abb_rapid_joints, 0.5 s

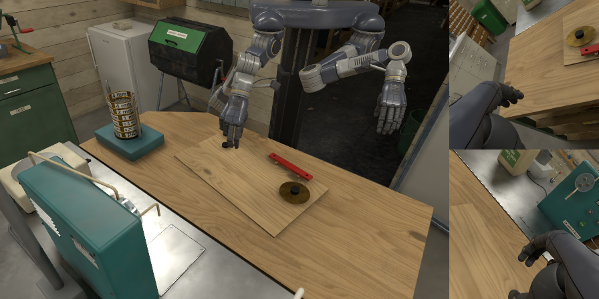R joints 50 55 -39 99 26 -103 25, 524 -373 1056, 0 0 -100, 92 -40 0, 43, tips 15 17 124, 23 76 125, 7 76 125, -10 40 66, -21 39 59. L joints -57 74 67 119 -48 -105 -63, 451 142 1068, 0 0 -100, -94 34 0, 96, tips 15 12 123, 21 -106 124, 4 -106 125, -13 -107 122, -28 -104 102. Torso joints 605. Base. Camera 1277 -480 1593, -79 7 -61, 7 100 2
T_ROB_R: MoveAbsJ [50.0,54.5,-39.0,99.0,25.5,-103.5,25.2], vmax, fine, tool0;
T_ROB_R: g_MoveTo 43.5;
T_ROB_R: Set_thumb [14.9,17.5,124.0];
T_ROB_R: Set_index [23.3,76.0,125.3];
T_ROB_R: Set_middle [6.5,75.9,125.4];
T_ROB_R: Set_ring [-9.6,40.0,65.7];
T_ROB_R: Set_little [-21.3,38.9,59.4];
T_ROB_L: MoveAbsJ [-56.7,73.7,66.8,118.5,-48.2,-104.6,-63.0], vmax, fine, tool0;
T_ROB_L: g_MoveTo 96.0;
T_ROB_L: Set_thumb [15.1,12.0,123.1];
T_ROB_L: Set_index [21.1,-105.7,124.2];
T_ROB_L: Set_middle [4.0,-106.2,125.3];
T_ROB_L: Set_ring [-12.5,-106.9,121.5];
T_ROB_L: Set_little [-28.1,-104.4,102.2];
Set_torso [604.6];
Set_base [0.0,0.0,0.0];

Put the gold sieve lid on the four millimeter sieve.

T_ROB_R: MoveAbsJ [35.4,53.2,-46.1,93.7,17.7,-98.9,38.8], vmax, fine, tool0;
T_ROB_R: g_MoveTo 43.4;
T_ROB_R: Set_thumb [14.9,17.2,124.0];
T_ROB_R: Set_index [23.2,75.7,125.2];
T_ROB_R: Set_middle [6.1,75.3,125.0];
T_ROB_R: Set_ring [-9.6,39.9,65.7];
T_ROB_R: Set_little [-20.8,39.0,58.6];
T_ROB_L: MoveAbsJ [-56.6,73.7,66.8,118.6,-48.2,-104.6,-63.1], vmax, fine, tool0;
Set_base [0.0,0.2,0.0];
